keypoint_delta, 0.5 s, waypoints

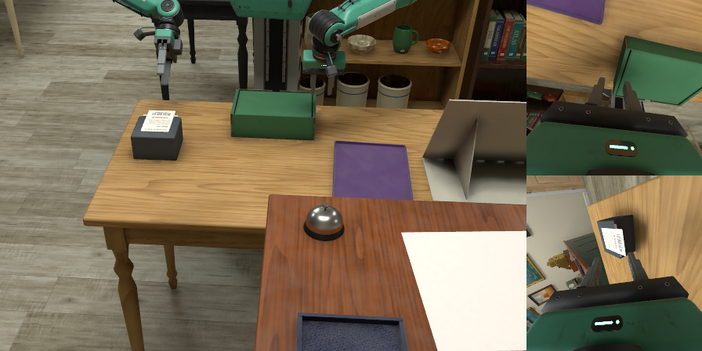R -283 802 1604, -5 57 -82, 4 82 57, 50. L 165 813 1547, 1 97 25, -100 0 6, 35. Base. Camera 954, 0 58 81, 100 0 0

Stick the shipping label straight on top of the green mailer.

R499554450501504503501497498 L500500500
